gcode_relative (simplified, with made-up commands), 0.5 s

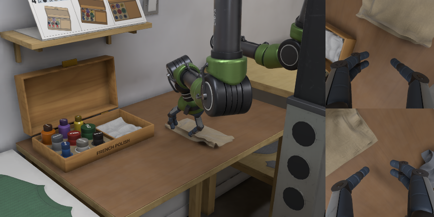R 492 -196 906, 33 7 -94, 85 -45 27, 47, tips 0 -33 146, 12 31 147, -12 31 147. L 368 60 901, 40 -7 -91, -85 -41 -34, 48, tips 0 33 145, 12 -32 147, -12 -32 147. Base. Camera -586 964 1527, 70 -60 -39, -64 -76 1

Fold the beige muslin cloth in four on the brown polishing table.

T1 G91 G1 X-24.2 Y-24.8 Z3.4 A-10.9 B2.8 C35.4 S51.3
T1 M100 (thumb) 0.0 -2.4 0.0
T1 M100 (index) 0.0 1.3 0.0
T1 M100 (middle) 0.0 1.7 0.0
T2 G91 G1 X10.5 Y15.7 Z3.4 A11.7 B0.8 C-34.1 S51.4
T2 M100 (thumb) 0.0 1.1 -0.1
T2 M100 (index) 0.0 -1.6 0.0
T2 M100 (middle) 0.0 -1.6 0.0
